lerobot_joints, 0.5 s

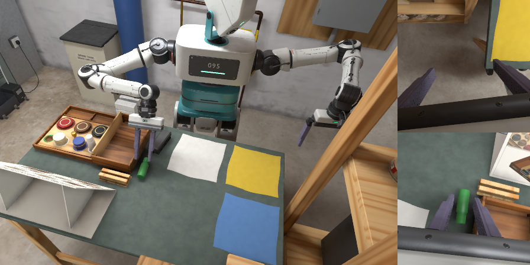R joints 60 62 -64 138 -134 89 72, 452 -240 84, 57 -3 -82, -5 -100 0, 43. L joints 11 106 -6 113 107 -88 21, 341 452 152, 0 0 -100, 0 -100 0, 128. Torso joints 343. Base. Camera 1053 -19 898, -69 -1 -73, -9 99 7
{"right_j1.pos": 59.7, "right_j2.pos": 62.5, "right_j3.pos": -64.5, "right_j4.pos": 137.9, "right_j5.pos": -133.9, "right_j6.pos": 88.6, "right_j7.pos": 72.3, "right_grip.pos": 34, "left_j1.pos": 10.9, "left_j2.pos": 106.4, "left_j3.pos": -6.5, "left_j4.pos": 113.4, "left_j5.pos": 106.6, "left_j6.pos": -88.0, "left_j7.pos": 20.7, "left_grip.pos": 100, "t1.pos": 343.5, "forward.pos": 0.0, "left.pos": 0.0, "turn_left.pos": 0.0}

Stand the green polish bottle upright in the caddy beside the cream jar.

{"right_j1.pos": 57.8, "right_j2.pos": 62.7, "right_j3.pos": -65.6, "right_j4.pos": 137.2, "right_j5.pos": -136.4, "right_j6.pos": 86.7, "right_j7.pos": 72.3, "right_grip.pos": 34, "left_j1.pos": 10.9, "left_j2.pos": 106.4, "left_j3.pos": -6.4, "left_j4.pos": 113.5, "left_j5.pos": 106.6, "left_j6.pos": -88.0, "left_j7.pos": 20.7, "left_grip.pos": 100, "t1.pos": 343.5, "forward.pos": 0.0, "left.pos": 0.0, "turn_left.pos": 0.0}
